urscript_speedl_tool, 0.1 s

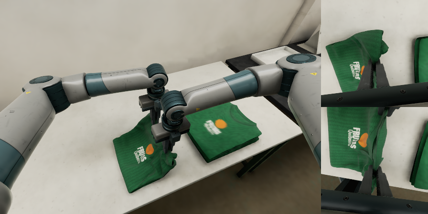R 30 600 304, -4 100 -2, 92 5 39, 11. L -26 600 443, -5 100 -3, 92 5 39, 8. Base. Head 0 48. Camera 738, 0 75 67, 100 0 0

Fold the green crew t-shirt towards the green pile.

speedl(in_tool([-0.005, -0.014, -0.038, 0.00, 0.00, 0.00]), a=5) # right
rq_move(242) # right
speedl(in_tool([0.005, -0.011, -0.038, 0.00, 0.00, 0.00]), a=5) # left
rq_move(246) # left
set_base([0.000, 0.000, 0.00])
set_head([0.00, 0.00])
